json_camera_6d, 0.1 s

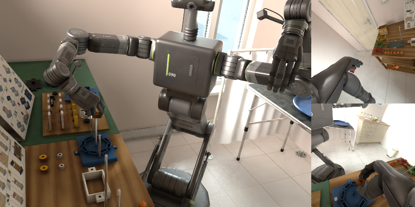R -241 39 1212, 9 68 73, 91 24 -33, 19, tips 14 27 124, 24 61 124, 7 60 126, -10 43 56, -22 42 51. L 358 -70 915, -8 88 47, 40 -40 82, 96, tips 15 12 123, 21 -106 124, 4 -106 125, -13 -107 122, -28 -104 102. Base. Camera 816, 8 -88 -47
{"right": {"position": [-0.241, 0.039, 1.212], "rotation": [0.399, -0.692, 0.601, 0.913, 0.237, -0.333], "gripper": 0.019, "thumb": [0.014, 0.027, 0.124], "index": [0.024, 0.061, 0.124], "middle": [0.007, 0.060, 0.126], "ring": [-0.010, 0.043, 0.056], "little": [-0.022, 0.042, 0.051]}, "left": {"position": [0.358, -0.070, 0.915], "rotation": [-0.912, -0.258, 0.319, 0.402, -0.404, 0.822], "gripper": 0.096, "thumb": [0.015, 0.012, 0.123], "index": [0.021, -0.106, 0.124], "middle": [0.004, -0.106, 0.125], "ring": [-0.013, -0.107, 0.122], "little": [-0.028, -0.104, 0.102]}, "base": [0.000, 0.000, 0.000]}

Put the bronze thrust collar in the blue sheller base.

{"right": {"position": [-0.240, 0.042, 1.214], "rotation": [0.399, -0.692, 0.601, 0.913, 0.236, -0.333], "gripper": 0.005, "thumb": [0.016, 0.046, 0.118], "index": [0.022, 0.055, 0.122], "middle": [0.006, 0.049, 0.121], "ring": [-0.010, 0.043, 0.056], "little": [-0.022, 0.041, 0.051]}, "left": {"position": [0.358, -0.070, 0.915], "rotation": [-0.912, -0.259, 0.319, 0.402, -0.404, 0.822], "gripper": 0.096, "thumb": [0.015, 0.012, 0.123], "index": [0.021, -0.106, 0.124], "middle": [0.004, -0.106, 0.125], "ring": [-0.013, -0.107, 0.122], "little": [-0.028, -0.104, 0.102]}, "base": [0.000, 0.000, 0.000]}
